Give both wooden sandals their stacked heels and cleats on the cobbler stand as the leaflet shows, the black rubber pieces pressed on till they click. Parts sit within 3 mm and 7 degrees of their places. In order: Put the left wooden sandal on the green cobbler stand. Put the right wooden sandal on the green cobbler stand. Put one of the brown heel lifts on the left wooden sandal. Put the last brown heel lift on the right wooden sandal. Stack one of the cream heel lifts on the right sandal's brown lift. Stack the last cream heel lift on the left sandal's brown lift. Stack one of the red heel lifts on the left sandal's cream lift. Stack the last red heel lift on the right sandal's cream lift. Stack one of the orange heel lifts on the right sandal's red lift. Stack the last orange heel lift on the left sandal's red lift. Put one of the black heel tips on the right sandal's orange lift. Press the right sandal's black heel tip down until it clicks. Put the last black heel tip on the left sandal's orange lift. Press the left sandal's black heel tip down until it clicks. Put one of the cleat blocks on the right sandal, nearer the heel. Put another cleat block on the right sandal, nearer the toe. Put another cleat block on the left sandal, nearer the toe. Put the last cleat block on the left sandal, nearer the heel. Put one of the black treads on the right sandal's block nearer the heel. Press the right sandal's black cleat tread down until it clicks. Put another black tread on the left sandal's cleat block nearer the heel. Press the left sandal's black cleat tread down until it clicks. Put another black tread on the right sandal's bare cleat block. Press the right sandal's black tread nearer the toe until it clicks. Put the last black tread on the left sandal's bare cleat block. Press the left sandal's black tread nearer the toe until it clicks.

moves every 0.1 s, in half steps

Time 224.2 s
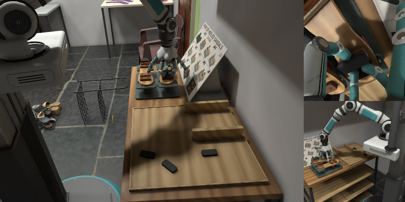C534 R515636516500600499505499400029t500476633i601468639m513518632r487518632l407470643e459500473

Rr498503500
Rt500498500i505498497m502503500r498503500l492497495
Ri508497494l486495492
Ri508497493l486495491
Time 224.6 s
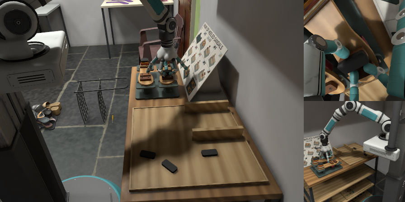C534 R515636516500600499505499400037t500472633i606466636m515521632r485521632l399467639e459500473

Ri504498496l490497492
R498496499i504499497
Ri506498494
hold
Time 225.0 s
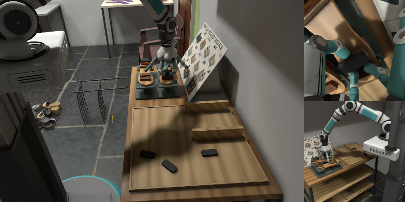C534 R514636516500600499505499400037t500473633i609465632m516521632r484521632l393466635e459499473

R499494497i503499497
R499488497
R498478496
R497480498
